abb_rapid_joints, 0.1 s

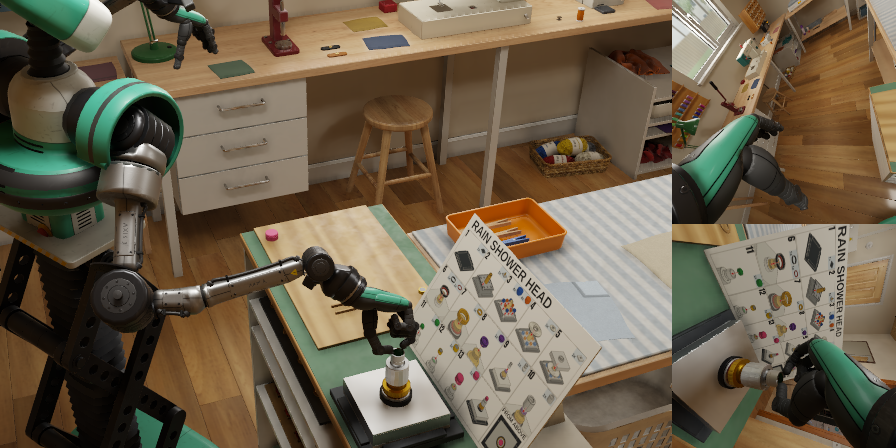R joints -46 22 64 114 27 -54 -22, 123 -716 160, -26 -57 -78, 92 -40 -1, 6, tips 18 31 107, 18 60 108, 6 45 65, -10 41 59, -22 41 53. L joints 77 36 -53 117 54 -108 62, 453 89 404, 0 0 -100, -100 0 0, 96, tips 15 12 123, 21 -106 124, 4 -106 125, -13 -107 122, -28 -104 102. Torso joints 390. Base. Camera -844 -1313 1189, 66 50 -56, 61 -80 0
T_ROB_R: MoveAbsJ [-46.5,21.6,63.7,114.0,27.0,-53.7,-22.2], vmax, fine, tool0;
T_ROB_R: g_MoveTo 6.5;
T_ROB_R: Set_thumb [17.8,30.9,106.6];
T_ROB_R: Set_index [18.4,60.1,108.0];
T_ROB_R: Set_middle [6.5,44.7,65.5];
T_ROB_R: Set_ring [-9.7,41.5,58.5];
T_ROB_R: Set_little [-21.6,41.0,52.6];
T_ROB_L: MoveAbsJ [76.5,35.5,-52.6,116.9,54.2,-107.8,61.7], vmax, fine, tool0;
T_ROB_L: g_MoveTo 96.0;
T_ROB_L: Set_thumb [15.1,12.0,123.1];
T_ROB_L: Set_index [21.1,-105.7,124.2];
T_ROB_L: Set_middle [4.0,-106.2,125.3];
T_ROB_L: Set_ring [-12.5,-106.9,121.6];
T_ROB_L: Set_little [-28.1,-104.4,102.2];
Set_torso [390.0];
Set_base [0.0,0.0,0.0];

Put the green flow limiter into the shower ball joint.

T_ROB_R: MoveAbsJ [-46.4,21.6,63.6,113.9,26.9,-53.8,-22.1], vmax, fine, tool0;
T_ROB_R: g_MoveTo 11.9;
T_ROB_R: Set_thumb [17.8,26.9,106.6];
T_ROB_R: Set_index [17.4,64.1,108.0];
T_ROB_R: Set_middle [6.5,44.8,65.5];
T_ROB_R: Set_ring [-9.8,40.9,59.1];
T_ROB_R: Set_little [-21.0,40.2,53.1];
T_ROB_L: MoveAbsJ [76.6,35.5,-52.7,116.8,54.2,-107.8,61.7], vmax, fine, tool0;
